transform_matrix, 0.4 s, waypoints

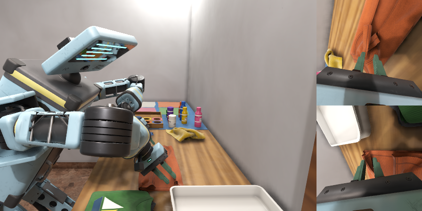R 519 -138 39, 68 -1 -74, -74 1 -68, 22. L 447 132 49, 62 0 -78, -77 -21 -61, 24. Base. Camera 448 -821 455, 4 98 -22, 100 -3 2
right matrix: -0.012 -0.736 0.676 0.519 -1.000 0.009 -0.008 -0.138 0.000 -0.676 -0.736 0.039; gripper: 0.022
left matrix: 0.166 -0.766 0.621 0.447 -0.978 -0.209 0.003 0.132 0.128 -0.608 -0.784 0.049; gripper: 0.024
base: 0.000 0.000 0.000

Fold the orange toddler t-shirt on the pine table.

right matrix: -0.008 -0.964 0.265 0.449 -1.000 0.007 -0.005 -0.154 0.003 -0.265 -0.964 0.126
left matrix: 0.171 -0.950 0.263 0.429 -0.984 -0.178 -0.003 0.240 0.050 -0.258 -0.965 0.121
base: -0.001 0.002 0.000
